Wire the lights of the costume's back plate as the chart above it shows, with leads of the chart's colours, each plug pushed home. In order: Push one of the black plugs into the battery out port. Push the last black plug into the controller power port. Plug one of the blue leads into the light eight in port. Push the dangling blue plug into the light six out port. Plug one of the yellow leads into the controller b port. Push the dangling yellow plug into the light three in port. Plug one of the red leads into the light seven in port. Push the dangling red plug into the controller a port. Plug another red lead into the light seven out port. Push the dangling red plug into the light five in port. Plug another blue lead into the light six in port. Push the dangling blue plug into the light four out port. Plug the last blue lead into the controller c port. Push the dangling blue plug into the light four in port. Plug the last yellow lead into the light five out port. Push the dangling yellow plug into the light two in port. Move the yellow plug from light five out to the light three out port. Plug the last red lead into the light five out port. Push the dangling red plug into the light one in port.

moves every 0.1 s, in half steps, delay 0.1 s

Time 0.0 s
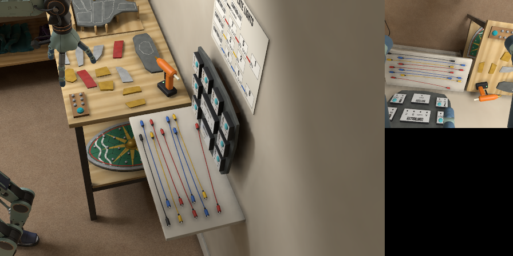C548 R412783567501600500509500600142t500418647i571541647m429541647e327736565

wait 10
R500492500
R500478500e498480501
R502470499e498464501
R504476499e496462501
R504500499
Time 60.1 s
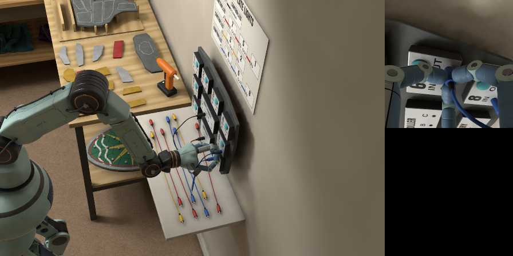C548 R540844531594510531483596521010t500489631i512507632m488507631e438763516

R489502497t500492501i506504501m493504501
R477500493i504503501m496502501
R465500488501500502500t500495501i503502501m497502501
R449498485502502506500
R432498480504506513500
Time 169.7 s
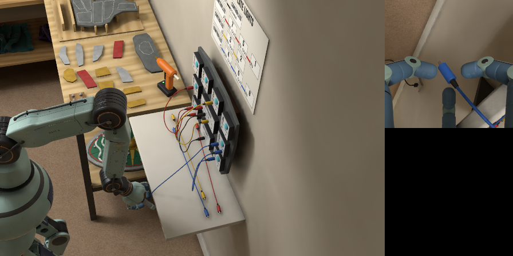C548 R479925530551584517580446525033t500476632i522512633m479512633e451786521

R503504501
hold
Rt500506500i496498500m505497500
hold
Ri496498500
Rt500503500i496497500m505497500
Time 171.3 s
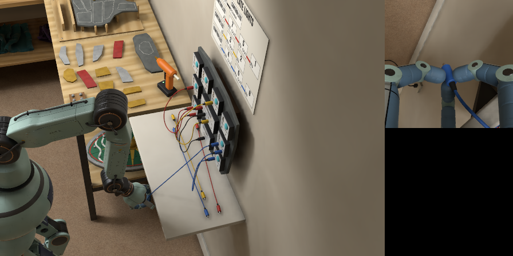C548 R480926530551584517580446525008t500487631i512506632m490504632e451787522

Rt500514490i478489481m522490481
hold
hold
R491478497
R481450494
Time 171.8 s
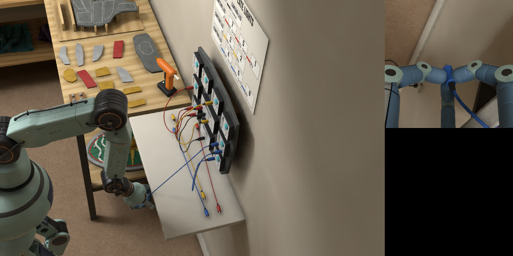C548 R480926530551584517580446525008t500488631i512506632m490504632e451787522

R479422494499498498500
R484406495496494495500
R494398494487480492500
R506396494477464489500
R515402493468452485500
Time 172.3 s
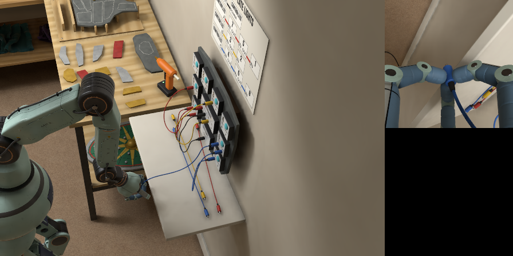C548 R475905528553583517576444533008t500488631i512506632m490504632e440767520

R518408492463446483500
R521410493460444482500
R525410492457444478500
R524414490458446476500t500513489m523491481
R526414489458448476500
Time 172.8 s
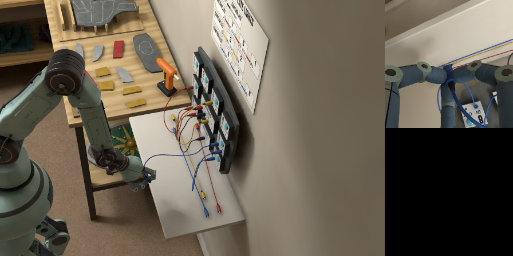C548 R480879526559579516539455580008t500488631i512506632m490504632e420746519

R526414489458450474500
R527412487455450471500
R525416487455454471500
R527414487454456469500
R527414485453456467500
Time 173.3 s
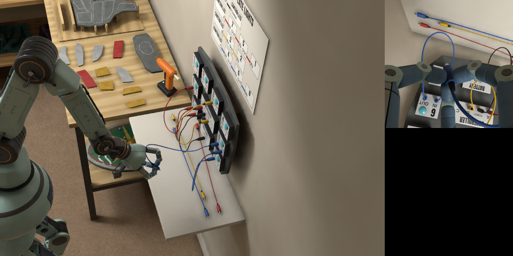C548 R487855523570569516487491599008t500488631i512506632m490504632e402736518

R527418485453460467500
R531420486451462466500
R535424486451462466500
R543428490450462464500
R553434495451462461500
